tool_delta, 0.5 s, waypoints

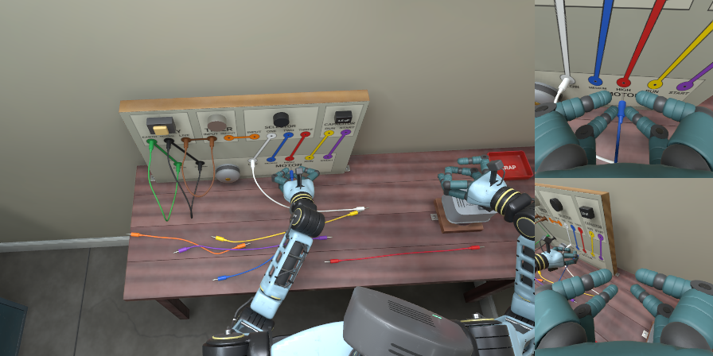R 434 858 469, -50 42 76, 84 0 55, 25, tips 19 -21 109, 19 21 110, -19 17 131, -19 -17 131. L 75 1054 566, -11 46 88, 99 0 12, 25, tips 19 20 109, 19 -21 109, -19 -15 132, -19 8 131. Base. Camera 1996, 0 89 46, 100 0 0

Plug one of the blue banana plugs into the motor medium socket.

R500500500500500500501t500500500i500500500m500501500r500500500 L505452515500500500499t500499499i500500500m500511496r500487494 B500500500
